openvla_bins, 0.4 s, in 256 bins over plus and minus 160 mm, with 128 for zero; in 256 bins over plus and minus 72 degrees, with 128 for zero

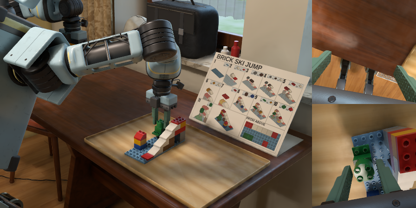R 18 71 1460, -2 92 40, 76 27 -60, 42. L -328 -179 1582, -2 92 39, 80 25 -55, 110. Base. Camera 711, 2 -92 -39

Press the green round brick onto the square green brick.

136 97 107 128 128 128 98 128 128 128 128 128 128 255 128 128 128
